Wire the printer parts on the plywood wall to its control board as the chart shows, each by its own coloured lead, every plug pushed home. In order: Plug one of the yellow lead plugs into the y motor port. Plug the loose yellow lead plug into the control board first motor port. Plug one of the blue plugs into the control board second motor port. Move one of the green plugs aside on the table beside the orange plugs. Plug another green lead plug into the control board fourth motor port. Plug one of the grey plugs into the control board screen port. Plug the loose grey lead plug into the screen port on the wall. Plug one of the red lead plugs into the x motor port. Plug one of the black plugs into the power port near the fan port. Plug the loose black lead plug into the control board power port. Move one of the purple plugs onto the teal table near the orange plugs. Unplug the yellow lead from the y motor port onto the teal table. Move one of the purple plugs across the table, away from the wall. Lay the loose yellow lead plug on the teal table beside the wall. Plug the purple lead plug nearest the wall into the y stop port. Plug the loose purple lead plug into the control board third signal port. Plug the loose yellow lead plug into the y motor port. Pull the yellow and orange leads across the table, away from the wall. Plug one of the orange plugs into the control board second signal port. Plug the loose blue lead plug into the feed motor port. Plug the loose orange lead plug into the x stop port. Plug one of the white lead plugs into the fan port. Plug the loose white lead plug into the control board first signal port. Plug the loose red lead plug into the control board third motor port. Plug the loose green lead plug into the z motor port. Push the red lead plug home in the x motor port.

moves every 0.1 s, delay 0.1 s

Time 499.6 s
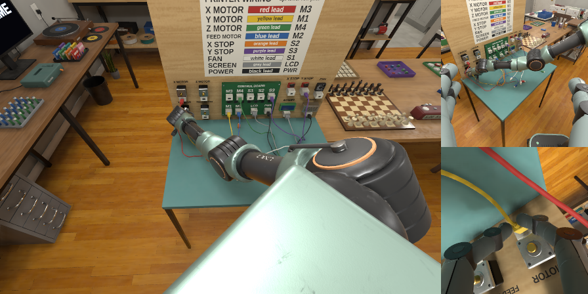C551 R457668426494573568414462533028t500489645i512510647m488558647e508604324 L412547279570529565568500427126t500575645i512426647m488426647e404487181

hold
hold
R500499501
R500500503
R500500504
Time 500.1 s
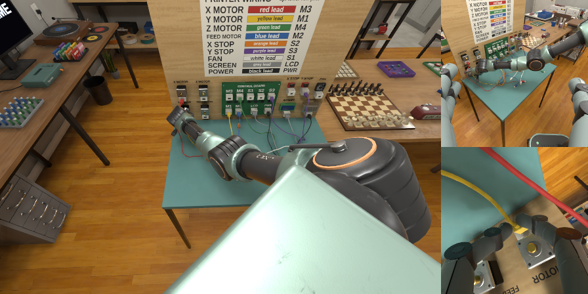C551 R457668426494573568414462533028t500489645i512510647m488558647e507604325 L412547279570529565568500427126t500575645i512426647m488426647e404487181

R501501503
R501500504
R501499505t500501501
R501498506
R501497506t500503501i500501500
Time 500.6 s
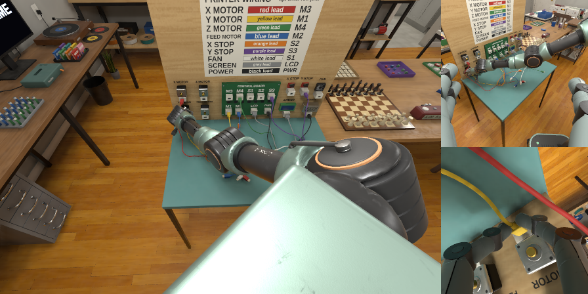C551 R457670428494573568414462533029t500488646i512509647m488558647e505599328 L412547279570529565568500427126t500575645i512426647m488426647e404488181

R501497506t500506499
R501497505t500509498
R501496502t500511496
R500496498t500513494
R500497498t500513493i500499499
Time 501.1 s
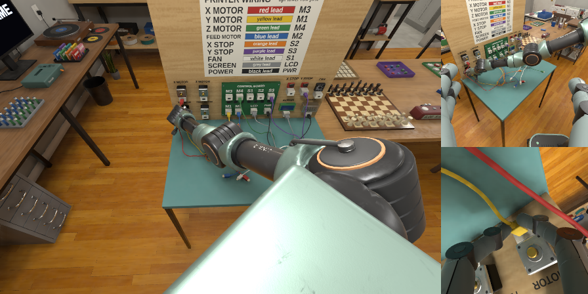C551 R457670429494574567414462534029t500488647i512511647m488558647e504597330 L412547279570529565568500427126t500575645i512426647m488426647e404488182

Rt500509494i500497499
Rt500503497i500496499
Rt500497500i500494499
Rt500491503i500494499
hold
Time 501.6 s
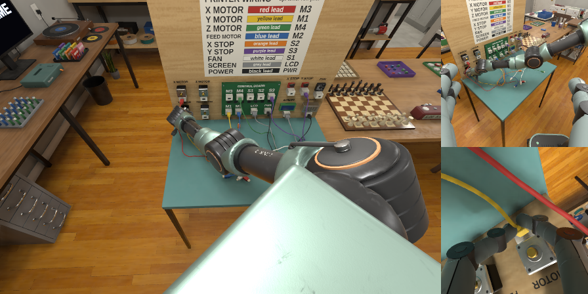C551 R457670427494573568414462533023t500494643i512509646m488558647e505600327 L412547279570529565568500427126t500575645i512426647m488426647e404487181

hold
R502498499t500500502i500504501
Rt500503502i500508501
Rt500492501i500511500
Rt500486499i500510499
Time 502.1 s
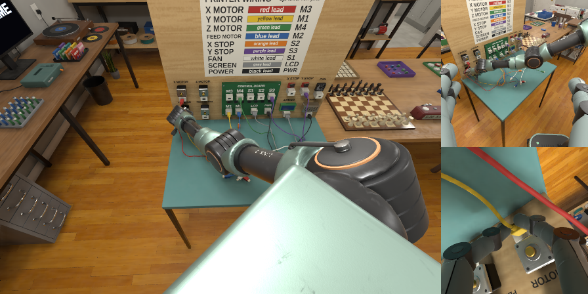C551 R457669427494573568414462533028t500488646i512509647m488558647e506601327 L412547279570529565568500427126t500575645i512426647m488426647e404487181

Rt500490496i500508500
Rt500493498i500504500
Rt500501500
hold
Rt500503501
hold
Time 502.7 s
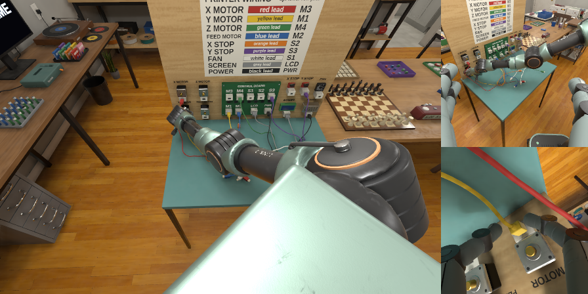C551 R457669427494573568414462533043t500478645i512519646m488558647e506600327 L412547279570529565568500427126t500575645i512426647m488426647e404487181

Ri500501500
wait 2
R502493494
R503487488
R507483482
R511480478
